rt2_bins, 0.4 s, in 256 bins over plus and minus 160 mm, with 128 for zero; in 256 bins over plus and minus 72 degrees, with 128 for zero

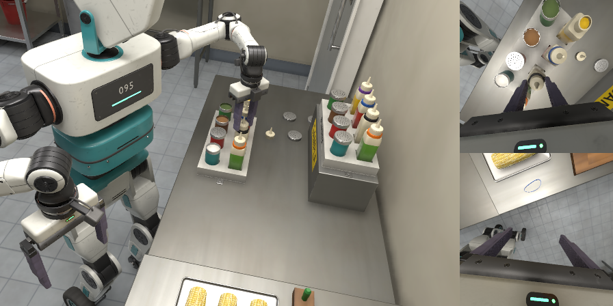R 360 -344 1058, 0 0 -100, 0 -100 0, 128. L 307 362 997, 0 0 -100, 29 96 0, 47. Base. Camera 828 -559 1780, -39 64 -66, 80 59 11

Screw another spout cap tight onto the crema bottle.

0 128 128 128 128 128 128 0 128 128 128 128 128 187 241 128 128 128
